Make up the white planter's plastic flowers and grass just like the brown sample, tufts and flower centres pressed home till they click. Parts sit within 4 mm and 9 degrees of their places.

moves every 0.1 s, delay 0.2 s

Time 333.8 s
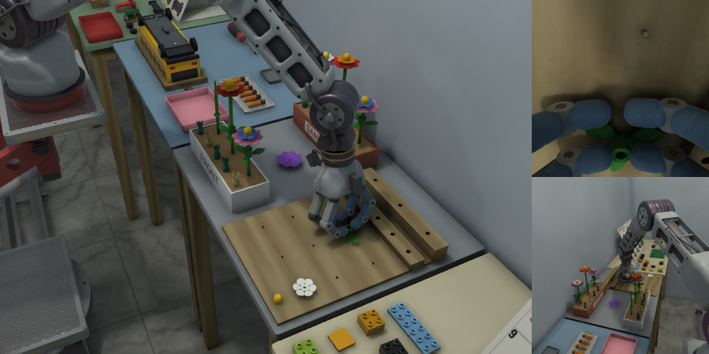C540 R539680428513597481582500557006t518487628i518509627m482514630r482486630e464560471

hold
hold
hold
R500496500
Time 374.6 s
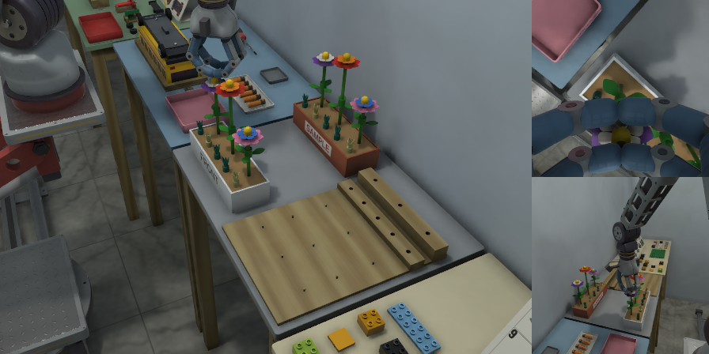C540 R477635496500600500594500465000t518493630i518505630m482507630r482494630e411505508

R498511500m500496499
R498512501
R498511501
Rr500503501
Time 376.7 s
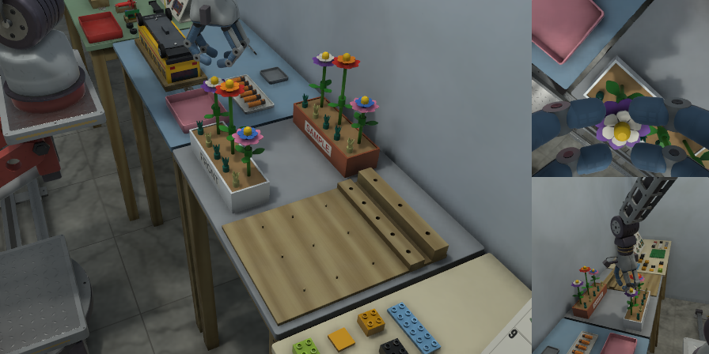C540 R478627500500600500594500465023t518479632i518518632m482519631r482481631e405504509

R513501526m500501500
R507507517r500501500
R503506508r500501500
hold
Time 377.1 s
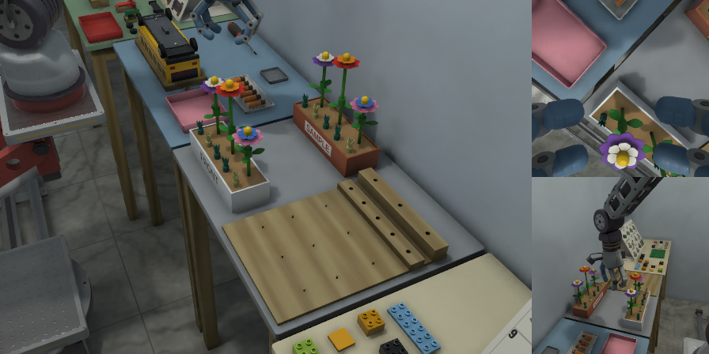C540 R483622513500600499594500465046t518469631i518531631m482531631r482469630e406504513

hold
R500500500
hold
hold
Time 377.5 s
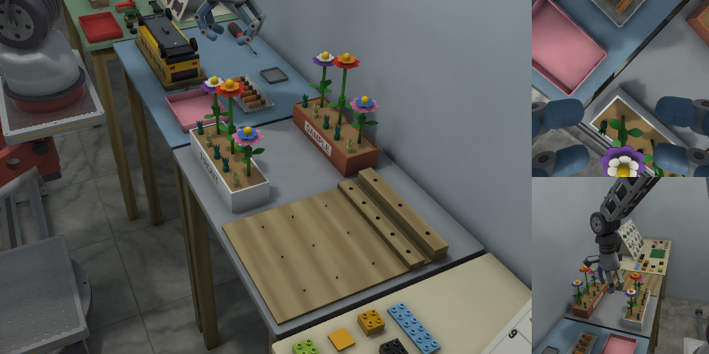C540 R484623515500600500594500465046t518469631i518531631m482531631r482469630e408504513

hold
hold
hold
hold
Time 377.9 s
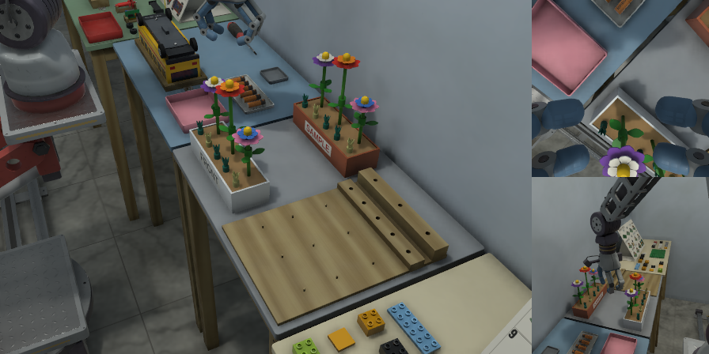C540 R484623515500600500594500465046t518469631i518531631m482531631r482470630e407504513

hold
hold
hold
hold
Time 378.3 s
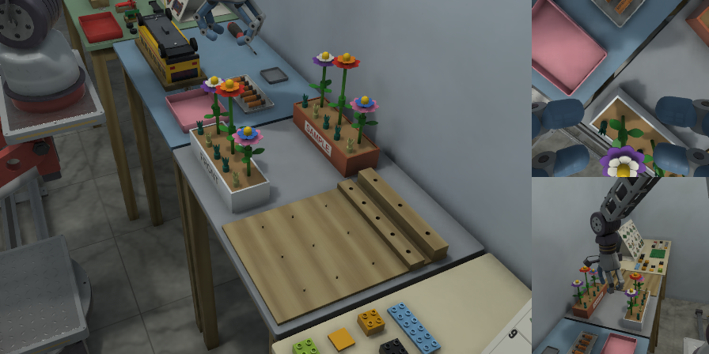C540 R484623515500600500594500465046t518469631i518531631m482531631r482470630e407504513

done
